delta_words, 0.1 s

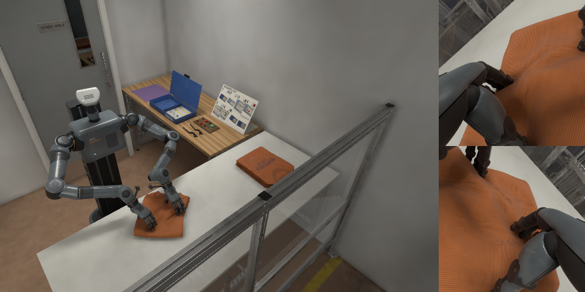R -391 1373 1080, 0 100 1, 87 0 -49, 96, tips 17 -10 123, 29 106 124, 6 104 125, -18 105 121. L -250 1371 1182, 0 100 1, -71 0 70, 96, tips 17 13 122, 29 -106 123, 6 -107 125, -18 -107 121. Base. Camera 2195, 1 60 80, 100 -2 0

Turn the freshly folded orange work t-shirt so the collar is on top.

R left 2 down 3 near 5 ccw 2t500500500i500503498m500501499r500500500 L left 7 down 3 away 3 ccw 3t500500500i500500500m500503501r500500500 B500500500
